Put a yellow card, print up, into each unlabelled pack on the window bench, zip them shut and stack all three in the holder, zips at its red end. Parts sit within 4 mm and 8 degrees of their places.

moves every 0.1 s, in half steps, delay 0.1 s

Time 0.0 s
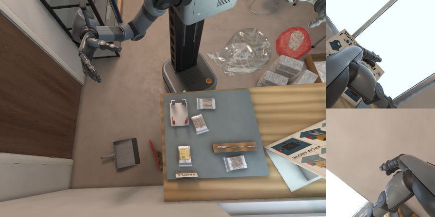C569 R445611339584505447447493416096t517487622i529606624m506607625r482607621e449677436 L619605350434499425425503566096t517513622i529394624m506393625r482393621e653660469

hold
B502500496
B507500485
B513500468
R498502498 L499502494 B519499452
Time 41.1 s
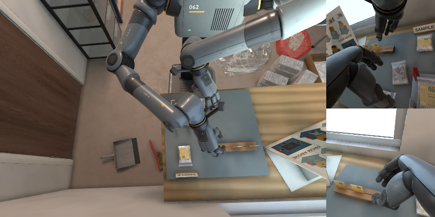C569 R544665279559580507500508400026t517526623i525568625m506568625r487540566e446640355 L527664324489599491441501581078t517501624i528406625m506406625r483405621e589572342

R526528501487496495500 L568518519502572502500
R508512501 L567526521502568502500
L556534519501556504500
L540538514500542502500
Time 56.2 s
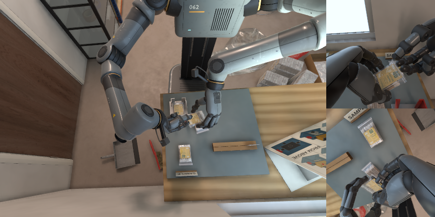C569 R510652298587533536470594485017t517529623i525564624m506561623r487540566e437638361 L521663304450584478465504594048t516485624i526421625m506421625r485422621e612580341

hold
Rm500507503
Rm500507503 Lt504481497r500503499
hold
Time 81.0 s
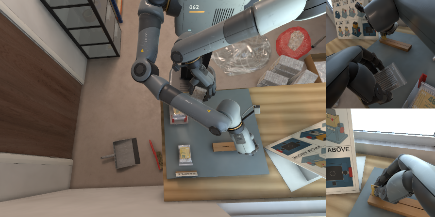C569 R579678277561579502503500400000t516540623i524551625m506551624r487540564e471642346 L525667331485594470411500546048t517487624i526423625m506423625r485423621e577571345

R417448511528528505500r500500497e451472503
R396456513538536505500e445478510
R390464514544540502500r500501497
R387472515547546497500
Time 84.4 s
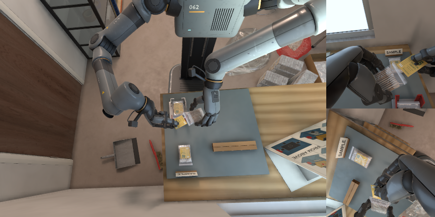C569 R499657296594528481471595495000t516540623i524551625m506552624r486542556e423644383 L520662306454587483466500594048t517487624i526423625m506423625r485423621e603569346

R507500503
R507500503
R507498503t503517493i499489495m500495497r500501500
R509496504496500501500
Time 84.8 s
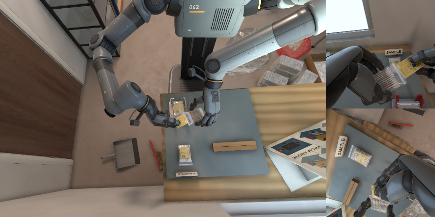C569 R500657297594528480471595495000t516540623i524551625m506552624r486543556e423644383 L520662306454587483466500594048t517487624i526423625m506423625r485423621e603569346

R511494504491498502500
R511494504491498504500
R511494504493500505500
R511498504497502506500
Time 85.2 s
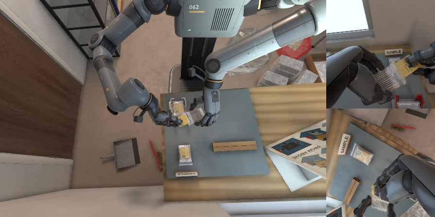C569 R502656297594529480468594489000t516540623i524551625m506552624r486543556e423644383 L520662306454587483466500594048t517487624i526423625m506423625r485423621e603569346

R511500506497504506500
R508502510499510504500
R508502512500516502500
R506502511500514502500
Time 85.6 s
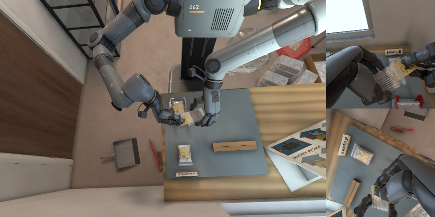C569 R504656299591532474465593490000t516540623i524551625m506552624r486543556e422642384 L520662306454587483466500594048t517487624i526423625m506423625r485423621e603569346

R505502507498510500500
R504502503
R502500502
hold
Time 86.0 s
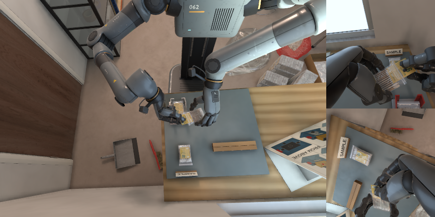C569 R505657300589532468464593491000t516540623i524551625m506552624r486543556e421642385 L520662306454587483466500594048t517487624i526423625m506423625r485423621e603569346

hold
hold
Rt502513496i499492497m500496499
R500500500500502500500t501504499i500497499m500499500
Rt500499500i500501500m500501500
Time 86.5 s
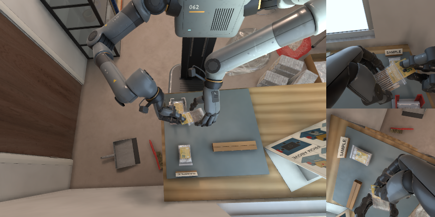C569 R505657300589531468464593491000t516540623i524552625m506553624r486543556e421642385 L520662306454587483466500594048t517487624i526423625m506423625r485423621e603569346

R500500500500500500500t500499500i500501500
Rt500499499i500502499m500502499
Rt500498500i500502500m500503500
Rt500494500i501507500m500506500r500499502
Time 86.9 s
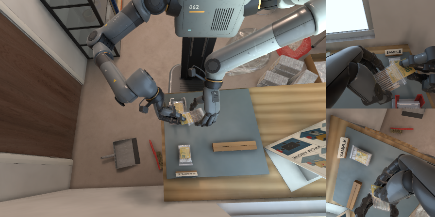C569 R505657300589532468464593492000t516538623i524554625m506554624r486543556e421642385 L520662306454587483466500594048t517487624i526423625m506423625r485423621e603569346

Rt500491500i501511500m500509500r500499505
Rt500494500m500507500r500499505
Rr500499505
Ri500501500m500502501r500499505
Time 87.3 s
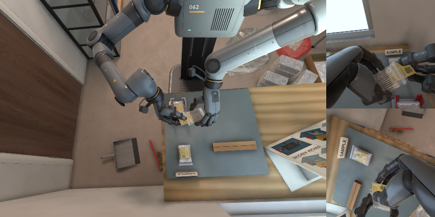C569 R505657300589531468464593492017t516530623i525564625m506563624r487542561e421642385 L520662306454587483466500594048t517487624i526423625m506423625r485423621e603569346

Rt501499500r500499504
R498498500r500499503
R489496496500498500500
R479492490502492500500
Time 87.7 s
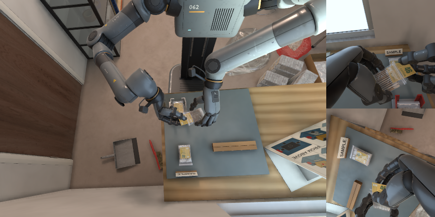C569 R505656300589531468464593491019t517529623i525564625m506565625r487540566e421642385 L520662306454587483466500594048t517487624i526423625m506423625r485423621e603569346

R480492488506478501500 L500500500498500500500
R484492487510464502500 L500500500496500501500
R490492488514452501500
R492492486514446501500 L500502500498500502500
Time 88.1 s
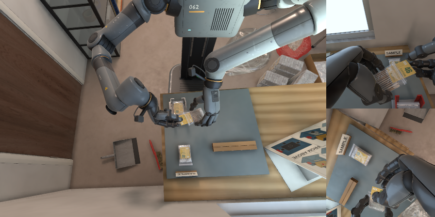C569 R501655298593533488465593490019t517529623i525564625m506565625r487540566e422641382 L520662306454587482466501594048t517487624i526423625m506423625r485423621e603569346

R496492487514446501500 L500502500496500501500
R498492491512450502500 L502502500496500501500
R499492494510462502500 Li500510498r500502500
R501492496506476501500
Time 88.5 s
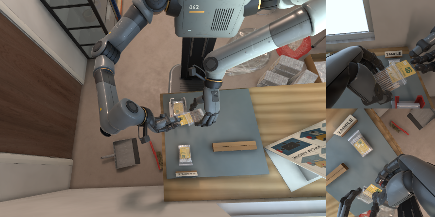C569 R500653297590533527469594486019t517529623i525564625m506565625r487540566e430638368 L520663306453586480466503594048t517487624i526423625m506423625r485423621e603569346

R500494498
hold
R500500502500500500500
hold
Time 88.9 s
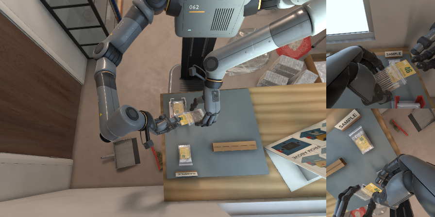C569 R500652297588533534470594486019t517529623i525564625m506565625r487540566e434637364 L520663306453586480465503594048t517487624i526423625m506423625r485423621e603569346

hold
R506500501498500502500
R511500504497498504500
R513502507498498502500
R515502507
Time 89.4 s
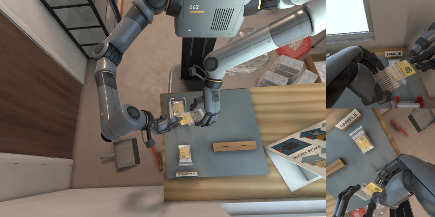C569 R501652297587534534469594485019t517529623i525564625m506565625r487540566e434637364 L520663306453586480466503594048t517487624i526423625m506423625r485423621e603569346

R515502505
R513500505
R513500507
R513502507
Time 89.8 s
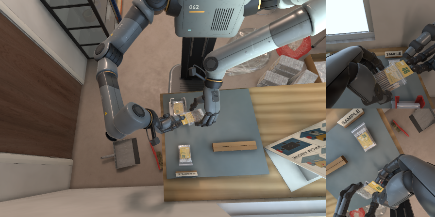C569 R504653298587534535469594484019t517529623i525564625m506565625r487540566e434637364 L520663306453586480466503594048t517487624i526423625m506423625r485423621e603569346

R513504507
R513504505
hold
hold
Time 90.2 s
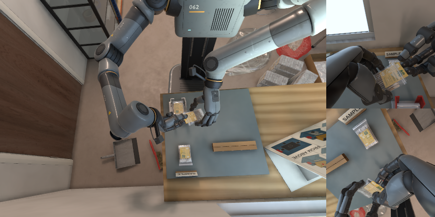C569 R507653299587534535469594484019t517529623i525564625m506565625r487540566e434638364 L520662306453586480466503594048t517487624i526423625m506423625r485423621e603569346

hold
R496496499
R492492499
R494490499
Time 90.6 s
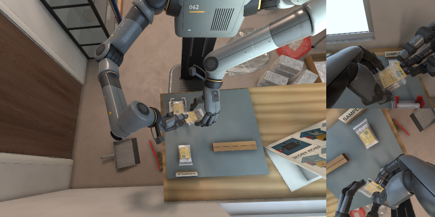C569 R506653299587534535469594484019t517529623i525564625m506565625r487540566e434638364 L520662306453586480466503594048t517487624i526423625m506423625r485423621e603569346

R498492500
R507496503
R513502505
R515504507
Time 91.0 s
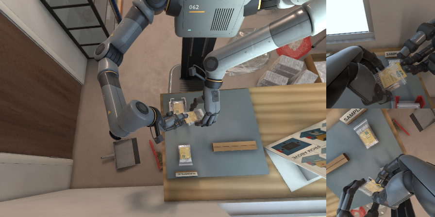C569 R507652300587534534469594484019t517529623i525564625m506565625r487540566e434638364 L520662306453586480466503594048t517487624i526423625m506423625r485423621e603569346

R513504507
R511502504
R509502504 L498498502500500502500
R507502503 L498500500499500504500
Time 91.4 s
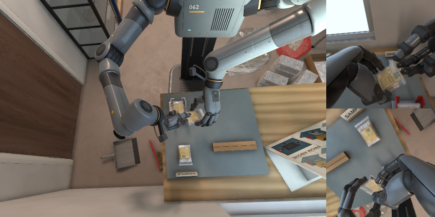C569 R509652301587534535469594484018t517529623i525564625m506563624r487540566e435638364 L520663306453586480465503594048t517487624i526423624m506423625r485423621e603569346

Rm500503501 L498500500499500508500
Rm500504502 L498502500498500510500
Rm500505502 L498502502498500510500
Rm500506502
